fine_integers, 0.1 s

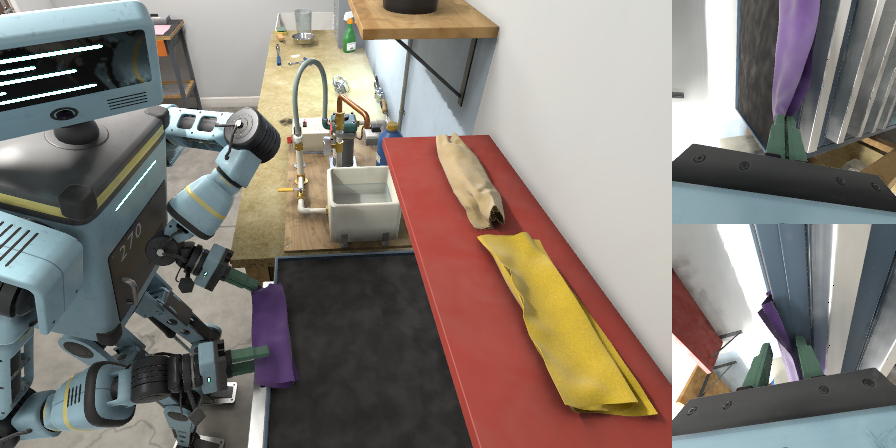R 405 -211 14, 91 38 -15, -14 -6 -99, 34. L 346 -45 37, 86 -3 -50, -50 2 -86, 2. Base. Camera 590 -599 746, -6 74 -67, 100 9 0
40495,-21080,1357,-15026,9993,-8634,3372,34612,-4503,3674,-15654,16163,-9253,189,0,0,0

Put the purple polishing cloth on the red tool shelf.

40495,-21079,1557,-15027,9992,-8632,3372,34632,-4495,3654,-15650,16164,-9253,43,0,0,1
